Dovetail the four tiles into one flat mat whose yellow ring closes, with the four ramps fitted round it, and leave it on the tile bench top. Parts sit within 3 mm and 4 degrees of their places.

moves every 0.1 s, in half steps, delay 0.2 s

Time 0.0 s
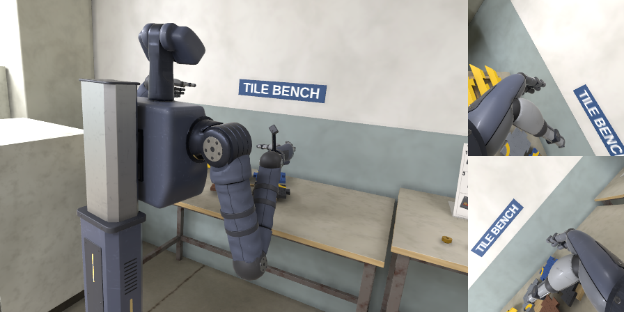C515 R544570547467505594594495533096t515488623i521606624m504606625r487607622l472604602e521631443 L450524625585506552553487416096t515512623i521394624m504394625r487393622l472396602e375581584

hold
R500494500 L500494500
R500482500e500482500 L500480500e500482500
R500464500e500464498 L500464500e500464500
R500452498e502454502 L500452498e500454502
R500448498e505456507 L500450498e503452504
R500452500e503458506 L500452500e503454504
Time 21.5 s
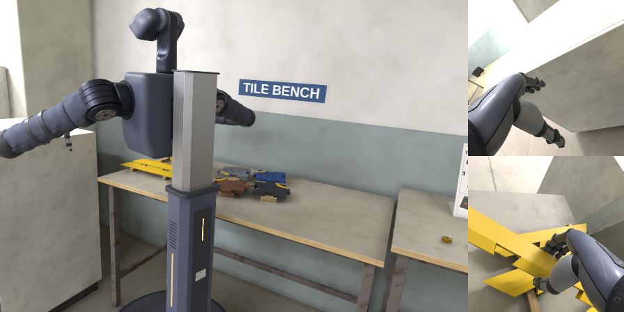C515 R432614653519598495406517471050t515514624i521579625m504579625r487579621l472574609e521558645 L319592585488598513595515474096t515512623i521394624m504394625r487393622l472396602e329572497

R502498502 L502500502 B500500460
R504498501 B500500450
L502498502 B500500442
B500500434
B500500428
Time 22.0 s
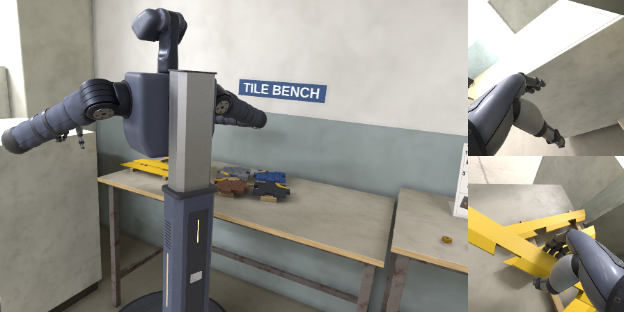C515 R450614655518598492403517484050t515514624i521579625m504579625r487579621l472574609e534558636 L329592603490598514591515461096t515512623i521394624m504394625r487393622l472396602e326572512

R502498500500502500500 L502500502 B500500424
B500500421
B500500420
R500498498 B500500421
B500500424
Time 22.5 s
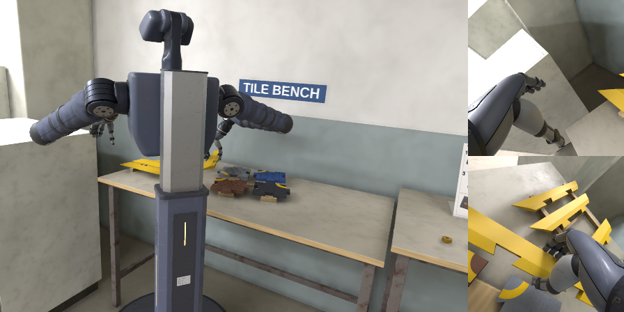C515 R486614651515598487402517512050t515514624i521579625m504579625r487579621l472574609e561558611 L355592634494598517577515438096t515512623i521394624m504394625r487393622l472396602e328572547

B500500429
B500500435
L498500498 B500500442
R498498500 B500500451
B500500462
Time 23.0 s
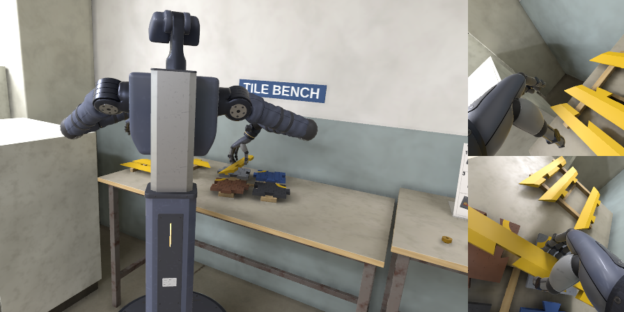C515 R518614638511598484409517537050t515514624i521579625m504579625r487579621l472574609e580558578 L388592656498598518558515420096t515512623i521394624m504394625r487393622l472396602e338572580

L498500498 B500500473
R496498501 L496500499 B500500484
R496498501500498500500 L496500499
L496500499
hold
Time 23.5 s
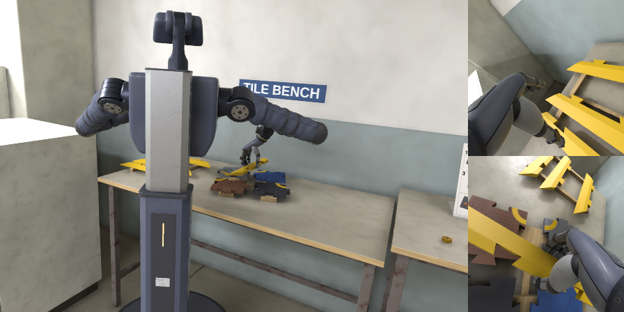C515 R530614630509598483413517547050t515514624i521579625m504579625r487579621l472574609e586558561 L402592663500598518549515414096t515512623i521394624m504394625r487393622l472396602e346572594

hold
R500498500
hold
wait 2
Re491526495
Re485548492
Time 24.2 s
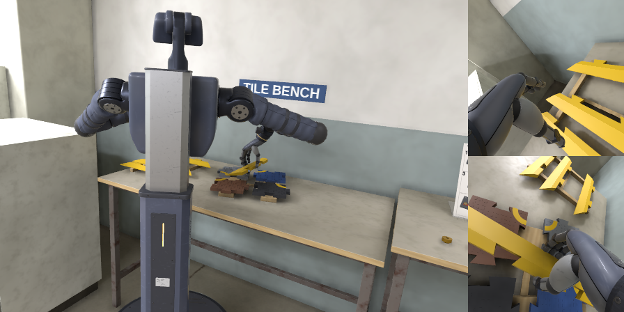C515 R530614631509598483413517546050t515514624i521579625m504579625r487579621l472574609e586558561 L402592662500598518549515414096t515512623i521394624m504394625r487393622l472396602e346572594

Re478558491
Re474560492
Re469564493
Re463568496
Re455568499
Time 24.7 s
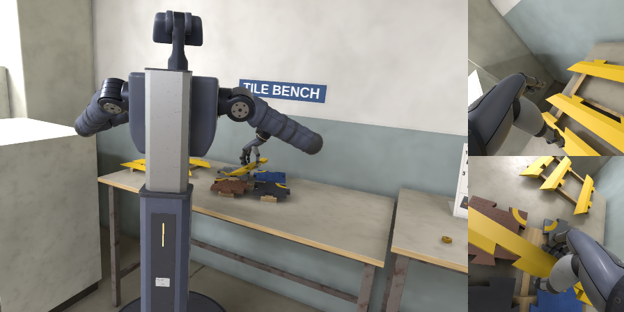C515 R529614631509598483413516546050t515514624i521579625m504579625r487579621l472574609e582569560 L402592662500598518549515414096t515512623i521394624m504394625r487393622l472396602e346572594

Re450568502
Re444566505
Re438562507
Re453544507
hold
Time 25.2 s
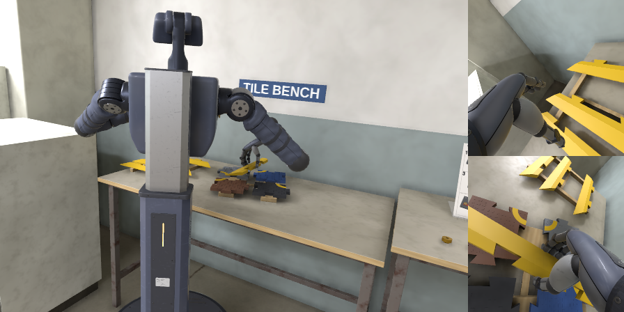C515 R530614630509598483413516547050t515514624i521579625m504579625r487579621l472574609e569588559 L402592662500598518549515414096t515512623i521394624m504394625r487393622l472396602e346572594

hold
hold
R510510498500504500500
R522520497500510500500
R542514496500520502500
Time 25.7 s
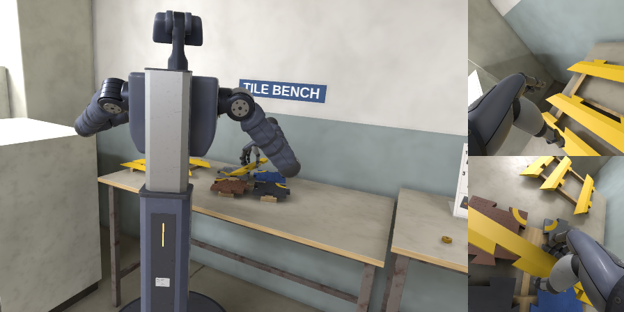C515 R530614630509598483413516547050t515514624i521579625m504579625r487579621l472574609e563593560 L402592662500598518549515414096t515512623i521394624m504394625r487393622l472396602e346572594

R558500495502528502500
R570490493502534502500i498488498m501492499r501496500
R576488492502538502500e508498460
R578488494505540503500
R576488494505538503500
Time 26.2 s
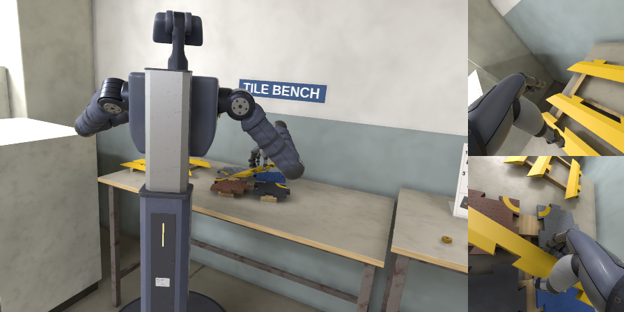C515 R541616629504598482424515563050t515514624i521579625m504579625r487579621l472574609e566593552 L402592662500598518549515414096t515512623i521394624m504394625r487393622l472396602e346572594

R578488492502538502500
R578490492502538502500
R578494492504538501500
R578494494504538499500
R578494492504538499500
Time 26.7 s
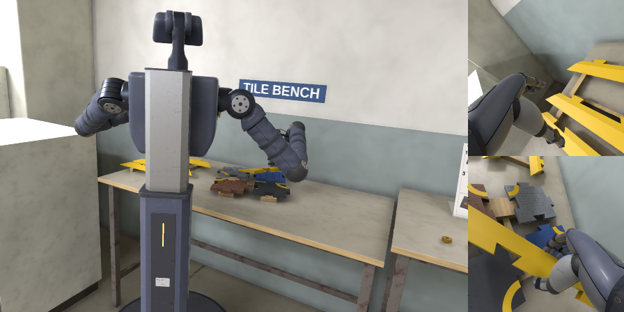C515 R562613627495599486451510587050t515514624i520579625m504579626r488579622l472574609e567592543 L402592662500598518549515414096t515512623i521394624m504394625r487393622l472396602e346572594

R578496492504538499500
R576498492504538499500
R576498492504540499500
R576500492504540499500
R578502492504538499500
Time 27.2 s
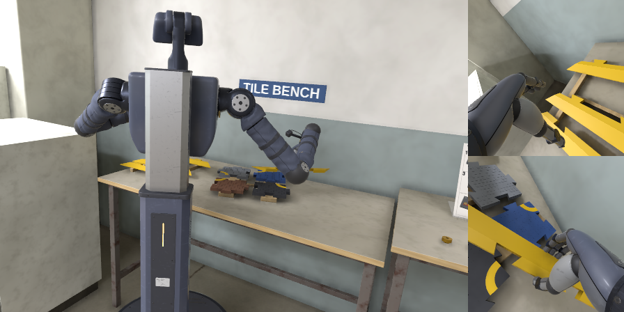C515 R583613625491599492485506599050t515514624i520579625m504579626r488579622l472574609e566592538 L402592662500598518549515414096t515512623i521394624m504394625r487393622l472396602e346572594

R582504491504538499500
R586504493504538497500
R596506491504534497500
R606510492504528497500
R610514491502520498500
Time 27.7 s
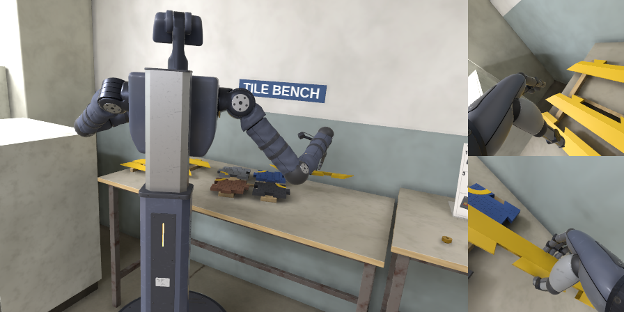C515 R605614623489599500521503598050t515514624i520579625m504579626r488579622l472574609e566592537 L402592662500598518549515414096t515512623i521394624m504394625r487393622l472396602e346572594

R606518492502512498500
R578536492
R546552495
R520550499500500498500i501488499m500492498
R506536501
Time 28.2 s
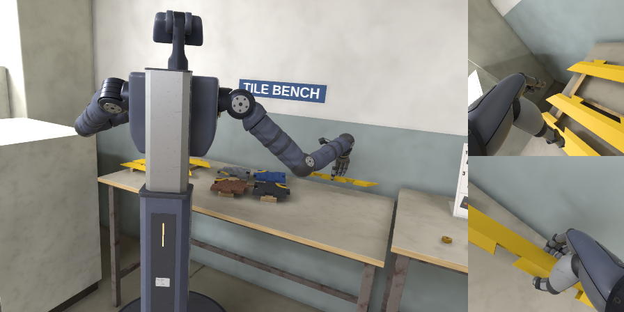C515 R631620621489599504537501593050t515514624i520579625m504579626r488579622l472574609e572586543 L402592662500598518549515414096t515512623i521394624m504394625r487393622l472396602e346572594

R498518500
hold
hold
R500498500
hold
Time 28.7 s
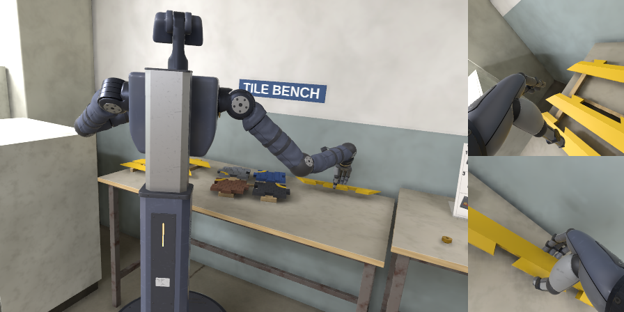C515 R634629621490599503537501593050t515514624i521579626m504579626r488579622l472574609e572587545 L402592662500598518549515414096t515512623i521394624m504394625r487393622l472396602e346572594

R500502500
R500510500502500498500
R500516498
R500516498
R500512500
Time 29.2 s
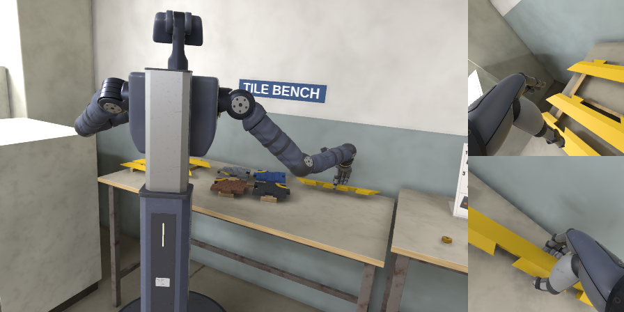C515 R634630621491599504537500593050t515514624i521579626m504579626r488579622l472574609e571587545 L402592662500598518549515414096t515512623i521394624m504394625r487393622l472396602e346572594

R498510498
R497506496
hold
R499500496
hold
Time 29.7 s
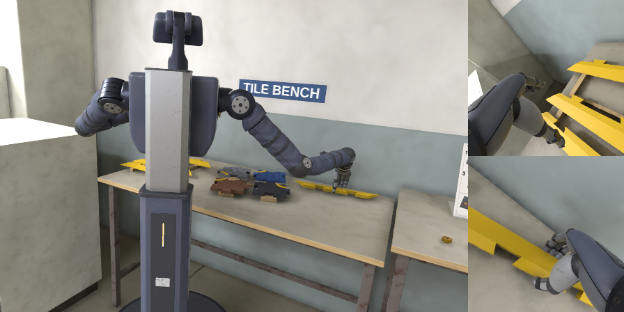C515 R634634620491599504537500593050t515514624i521579626m504579626r488579622l472574609e570589545 L402592662500598518549515414096t515512623i521394624m504394625r487393622l472396602e346572594

hold
hold
R498498500t500512499i500494499m500496499r500498500
Rt501500500i500499500m500499500r500499500
Rt500499500i500502500m500501500r500502500l500502500
R500498500t500498500i500503500m500503500r500503500l500503500
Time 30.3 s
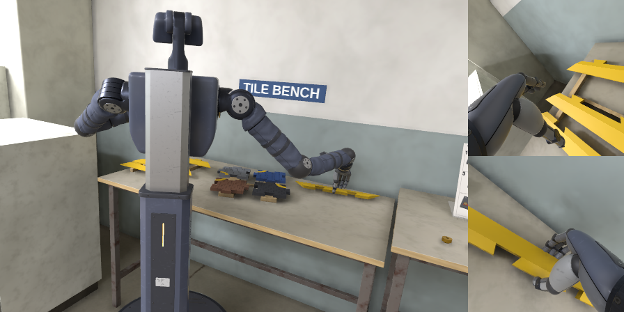C515 R634634620491599504537499593051t515513625i521579626m504579626r488579622l472574609e570589545 L402592662500598518549515414096t515512623i521394624m504394625r487393622l472396602e346572594

Rt499497500i500504500m500504500r500505500l500505500
Rt500492500i500509500m500509500r500509500l500514500
Rl501512500
Rt500496500
Rl500503499
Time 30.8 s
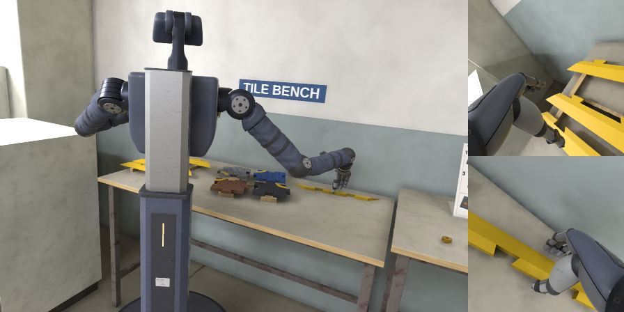C515 R634634620491600504537499593065t515506625i521587626m504586626r488587622l472587610e570589545 L402592662500598518549515414096t515512623i521394624m504394625r487393622l472396602e346572594

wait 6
R502500498
hold
R500500500
hold
R498496500t500499500i500501500r500499500l500499500
R498478500t500505500i500498500m500498499l500499500 L495500495506500501500
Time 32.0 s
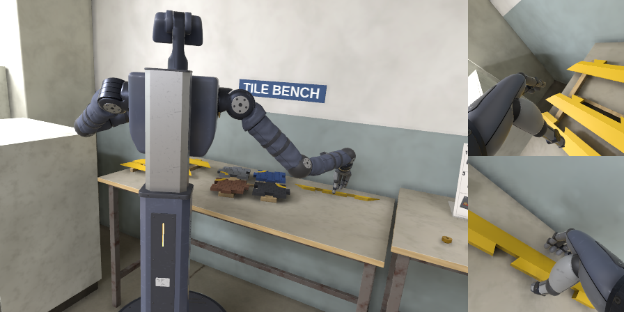C515 R634634620491600504537500593070t515504625i521589626m504589626r488589622l472591609e570589545 L402592662500598518549515414096t515512623i521394624m504394625r487393622l472396602e346572594

R492458499499496496500t500502500i500499500m500499500l500501500 L490502487514500502500
R472450504498488488500t500506500i500497500m500498500 L483504480523500503500
R451456512499478482500t500499500i500500499m500501500e486516478 L480504477527500504500
R440466515501472478500m500501500 L476504473531500503500
R436474516500472476500i500501500m500501500 L476506473533500503500
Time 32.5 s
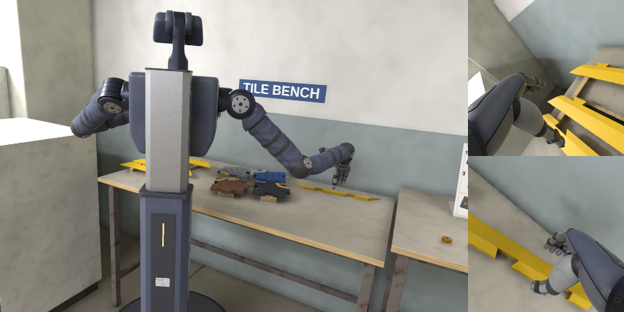C515 R632627620495600503533499594066t515507625i521588626m504588626r488589622l473589609e570589542 L400593661499596527549524416096t515512623i521394624m504394625r487393622l472396602e342573590

R436476516502472475500 L476506473533500505500
R436476516505470477500 L477506471533498505500
R436476516505470477500 L475508471533498505500
R435476514507472477500 L476508473533500505500e475494453
R435478514509472476500 L478506477531500503500
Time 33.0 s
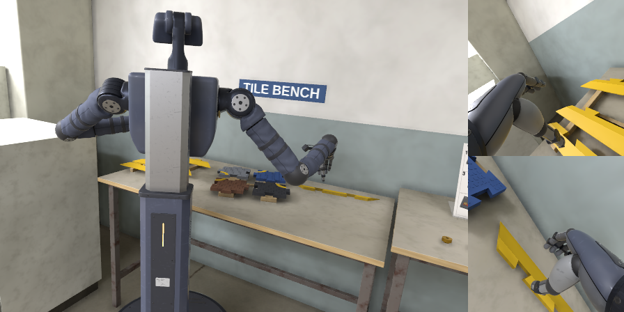C515 R616619625516598506507493600068t515506625i521588625m504589625r488589622l473590609e565593535 L393593654496584554548550427096t515512623i521394624m504394625r487393622l472396602e334574576

R437478514509470476500 L483506480527500502500
R437478514511470478500 L485506484521500503500
R437476514511472480500 L490504489514500502500
R437478514513472480500
R439478513515470479500
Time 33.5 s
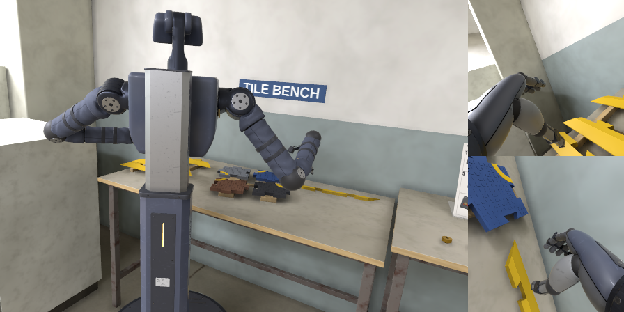C515 R599613629535592520478487597068t515506625i521588625m504589625r488589622l473590609e561596528 L388595649493567574546568443096t515512623i521394624m504394625r487393622l472396602e329573566

R439478513515470481500
R439478511515472481500
R439478511517472481500e485506484
R441478511518470483500
R445480512518472485500
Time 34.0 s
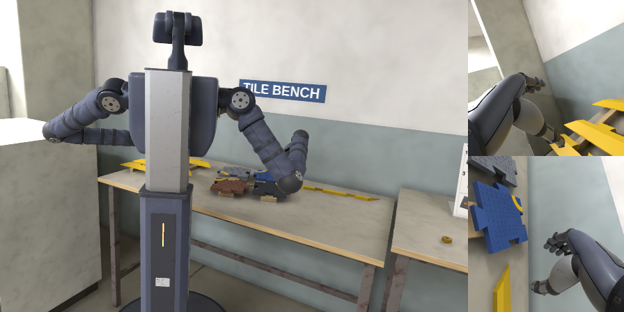C515 R583606634543580542450482585068t515506625i521588625m504589625r488589622l473590609e558597523 L387595649493565576546570445096t515512623i521394624m504394625r487393622l472396602e328574565

R451482512516476487500
R461486508513482492500
R475492506509488495500
R488496502506494497500
R496498501
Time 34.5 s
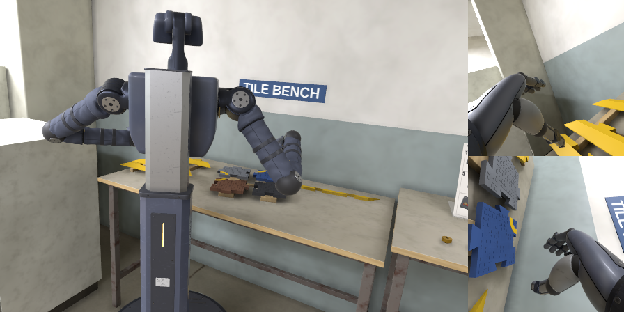C515 R569600638541566562430479568068t515506625i521588625m504589625r488589622l473590609e556597519 L387595649493565576546570445096t515512623i521394624m504394625r487393622l472396602e328574565

hold
hold
hold
B500500504
B500500513
B500500523
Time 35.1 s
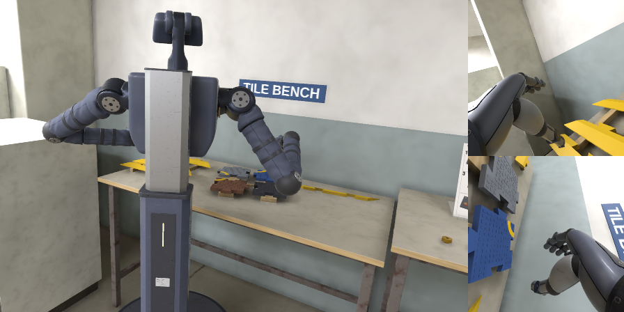C515 R567600638540564565428478566068t515506625i521588625m504589625r488589622l473590609e556597519 L387595649493565576546570445096t515512623i521394624m504394625r487393622l472396602e328574565

R498500500500498500500 L498500498 B500500533
B500500541
R498500500 L498500498 B500500549
B500500556
B500500563
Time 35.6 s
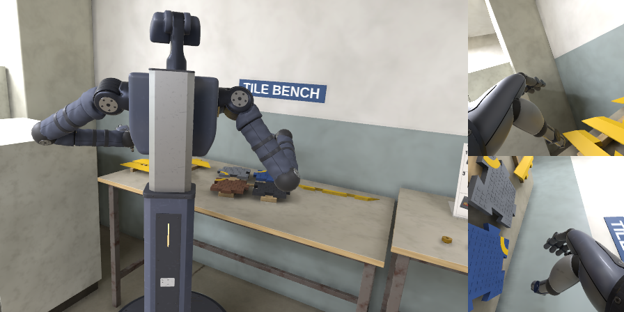C515 R554600650532564570421478557068t515506625i521588625m504589625r488589622l473590609e557596528 L374595641485565575552570450096t515512623i521394624m504394625r487393622l472396602e325573553

R498498500 L498500498 B500500569
B500500574
R498500500 B500500577
B500500580
B500500582
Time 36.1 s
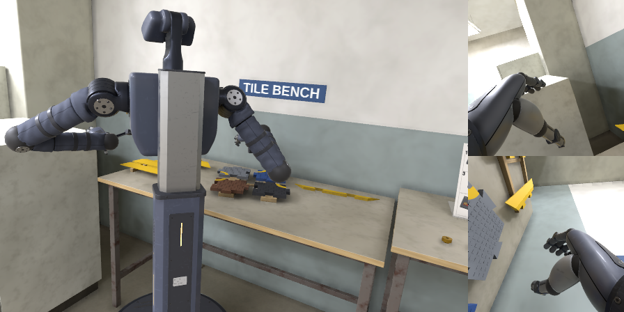C515 R519600672514564575409478535068t515506625i521588625m504589625r488589622l473590609e553597553 L347595617467565569563570465096t515512623i521394624m504394625r487393622l472396602e322573521

B500500583
B500500582
B500500581
B500500578
B500500574
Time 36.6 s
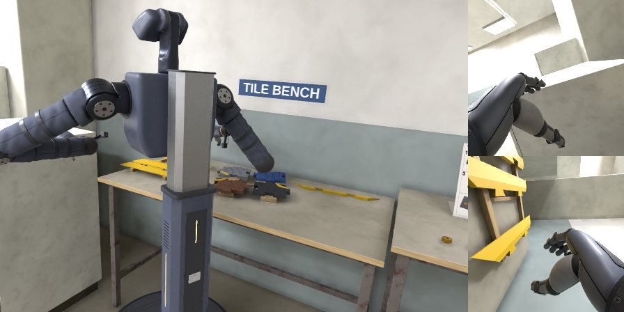C515 R472600685491564576403478506068t515506625i521588625m504589625r488589622l473590609e540597582 L324595581448565555570570485096t515512623i521394624m504394625r487393622l472396602e329573482

B500500570
B500500564
B500500557
B500500549
R502500502 L500500502 B500500542
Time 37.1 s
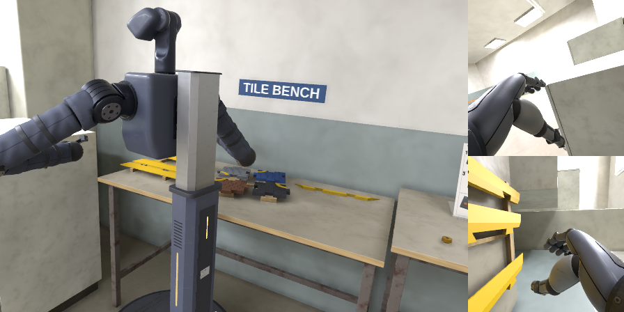C515 R430600684471564571404478481068t515506625i521588625m504589625r488589622l473590609e521597603 L314595545435565540572570504096t515512623i521394624m504394625r487393622l472396602e345573450

B500500533
B500500524
R502500500 L500498502 B500500514
R504500501 B498500506
L500500502 B489500501
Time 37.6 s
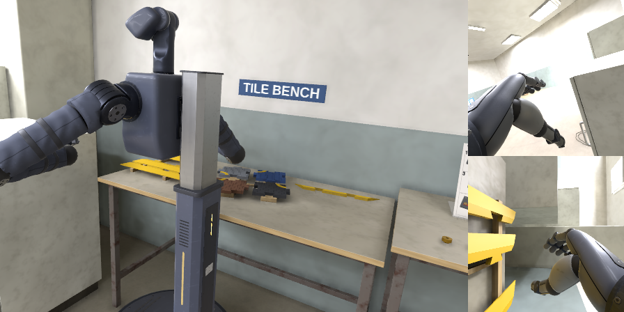C515 R410600680462564567408478469068t515506625i521588625m504589625r488589622l473590609e510597612 L313595527430565531571570513096t515512623i521394624m504394625r487393622l472396602e357573436

R502498500 B477500499
L506496497500500502500 B469500499
B473500500
B486500499
B497500490
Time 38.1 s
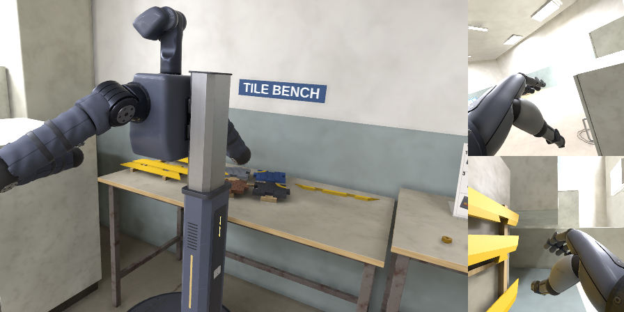C515 R418599675462564566408478468068t515506625i521588625m504589625r488589622l473590609e516596608 L322594522430564531570570514096t515512623i521394624m504394625r487393622l472396602e365574431

B501500474
R499504504 L497502505 B501500457
R510498498500502500500 L506496501 B500500444
R508498499 L506496501 B500500436
L500500502 B500500434
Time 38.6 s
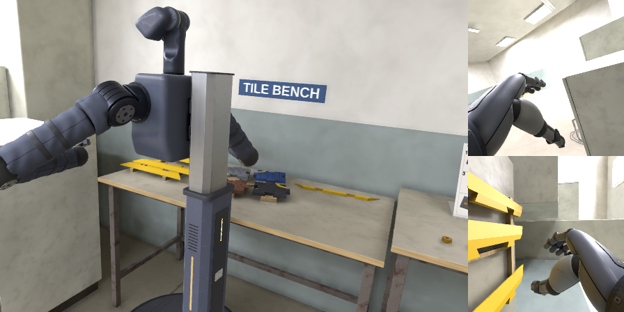C515 R434600678468564570405479477068t515506625i521588625m504589625r488589622l473590609e525596603 L323595534433564537571570507096t515512623i521394624m504394625r487393622l472396602e362574436

R498502502 B500500439
R500500500 B500500449
B500500464
R498498498 B500500482
L497500496
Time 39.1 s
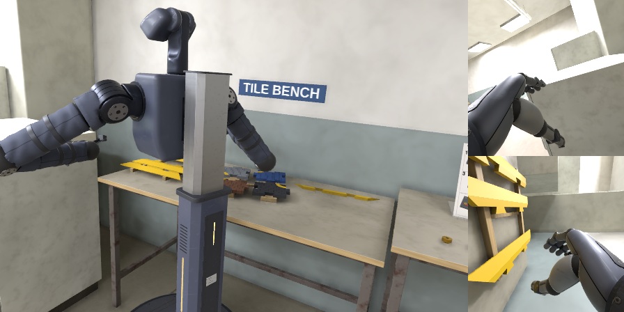C515 R469600680484565575402478498068t515506625i521588625m504589625r488589622l473590609e542596587 L330595564442564550571570492096t515512623i521394624m504394625r487393622l472396602e346574461

R494500501
hold
hold
R502500500 L502500500
hold
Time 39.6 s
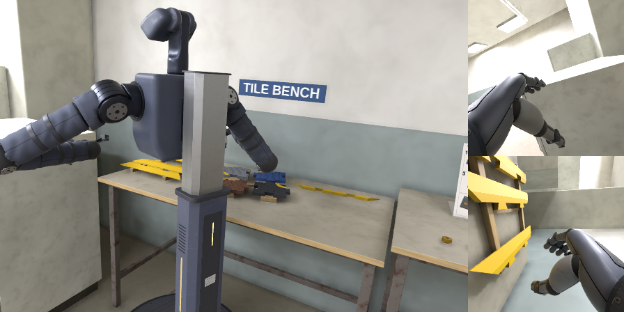C515 R471600680486564575402479500068t515506625i521588625m504589625r488589622l473590609e544597584 L331595566443564552571570491096t515512623i521394624m504394625r487393622l472396602e345574465

hold
R489502494496494499500
R474506486489486496500
R456512478487478494500
R443516472487472492500
R432514468490468489500
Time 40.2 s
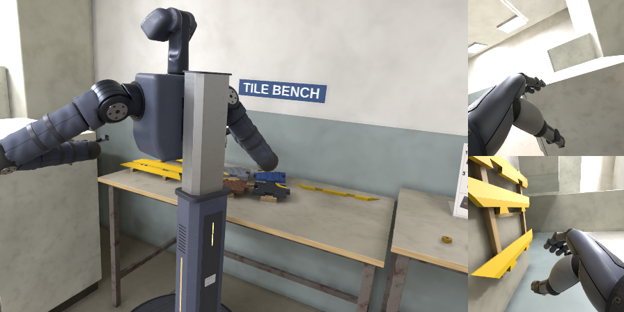C515 R469600679483567572402480496068t515506625i521588625m504589625r488589622l473590609e545595587 L331595566443564552571570491096t515512623i521394624m504394625r487393622l472396602e345574465

R426510465497464490500
R425506461507464491500e483494545
R425502461513466494500e477500536
R425500461515466494500e475500536
R427500461513468492500e471498545
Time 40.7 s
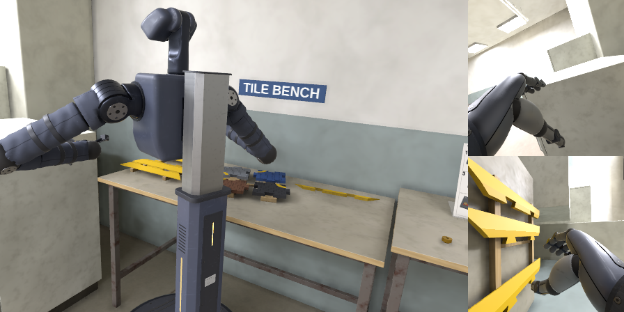C515 R450604670470573562406488468068t515506625i521588625m504589625r488589622l473590609e544591600 L331595566443564552571570491096t515512623i521394624m504394625r487393622l472396602e345574465

R432500466502472486500e461492561
R439498473488476477500e447484575
R446500478482480472500e437482576
R450504479481482471500e427486568
R455508481481482471500
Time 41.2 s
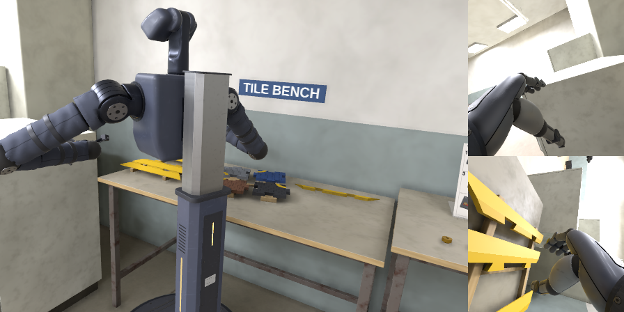C515 R431604660463574556418501443068t515506625i521588625m504589625r488589622l473590609e534590615 L331594566443564552571570491096t515512623i521394624m504394625r487393622l472396602e345574465

R455510483479482471500
R457514482479484471500
R457518484481486471500
R459522484481486471500
R461524484481486471500
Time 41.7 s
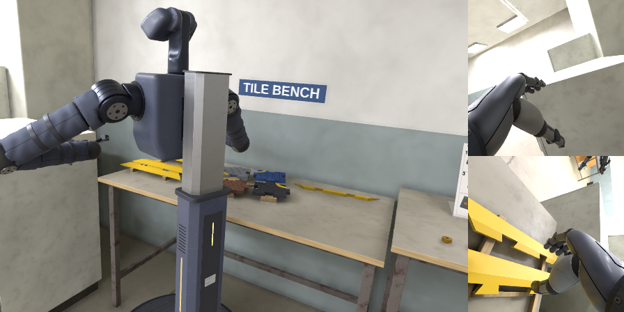C515 R419607655478591535430510430068t515506625i521588625m504589625r488589622l473590609e512587630 L331595566443564552571570491096t515512623i521394624m504394625r487393622l472396602e345574465

R461526486483484470500
R463528485483486468500
R466530487483488470500
R468528489486488474500
R476522491489490481500
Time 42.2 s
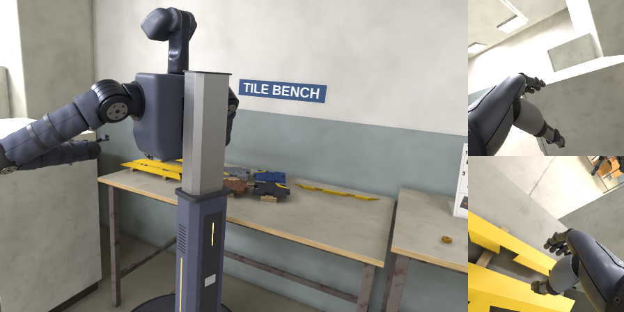C515 R409615650502598518444516419068t515506625i521588625m504589625r488589622l473590609e489584636 L331595566443564551571570491096t515512623i521394624m504394625r487393622l472396602e345574465

R485514494492494487500
R493508497497498492500
hold
hold
hold
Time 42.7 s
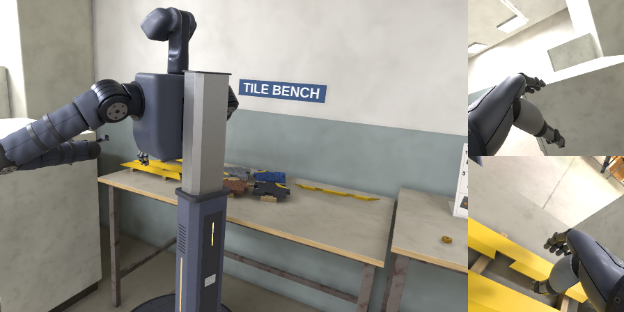C515 R404620648517598509453516413068t515506625i521588625m504589625r488589622l473590609e475581636 L331595566443564552571570491096t515512623i521394624m504394625r487393622l472396602e345574465

R500516500
R500532500500498502500
R502540500
R500538500
R500532500
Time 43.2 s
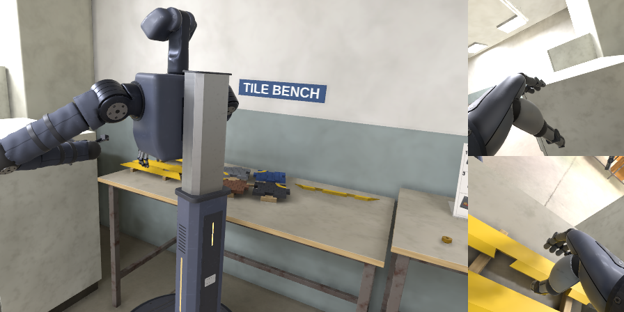C515 R404624648517598509453516413068t515506625i521588625m504589625r488589622l473590609e475582635 L331595566443564552571570491096t515512623i521394624m504394625r487393622l472396602e345574465

R500526500
R500520500
R500514498
R500506498
R500502500
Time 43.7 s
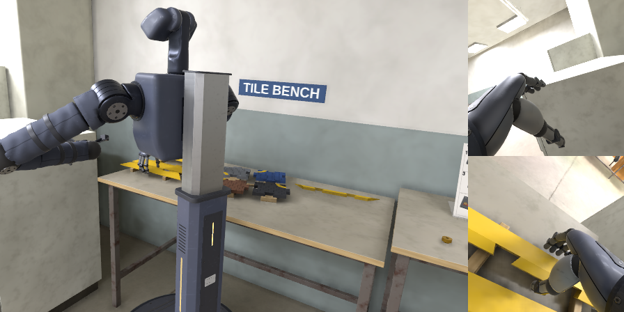C515 R404632648517598509453516413068t515506625i521588625m504589625r488589622l473590609e475584633 L331595566443564552571570491096t515512623i521394624m504394625r487393622l472396602e345574465

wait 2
Rt500503500i500496500m500496500r500496500l500497500
Rt500504500i500495500m500495500l500496500
Ri500495500m500495500r500495500l500497500
Rt500504500i500495500m500495500r500495500l499501499
Rt500504500i500495500m500495500r500495500l499503498
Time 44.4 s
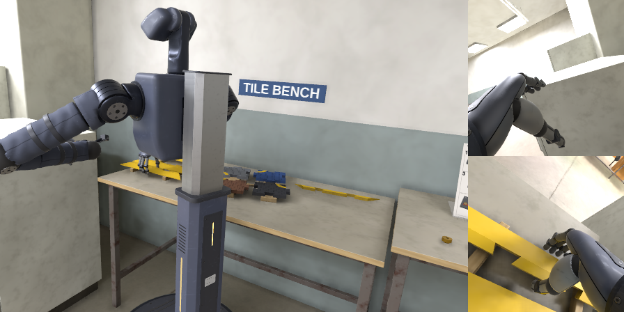C515 R404632648516598509453516413062t515508625i521585625m504585625r488586622l473585610e475584633 L331595566443564552571570491096t515512623i521394624m504394625r487393622l472396602e345574465

Ri500495500m500495500r500495500l499504498
Rt500504500i500495500m500495500r500495500l499508498
Ri500498500m500499500r500495500
Rt501513498i500495499m500498499r500499500
Rt501522497i500491499m500496499r500498499
